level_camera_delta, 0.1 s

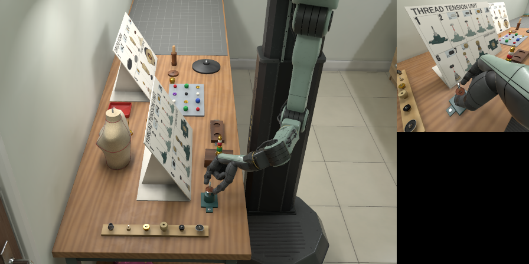R 65 1088 1126, -55 77 -33, -52 0 85, 19, tips 19 29 148, 20 83 150, 8 52 89, -13 49 80. Base. Camera 1163, 1 61 80, 100 -2 0

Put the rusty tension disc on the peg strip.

R497510499500500500501t500501500i500500500m500500499r500500500 B500500500
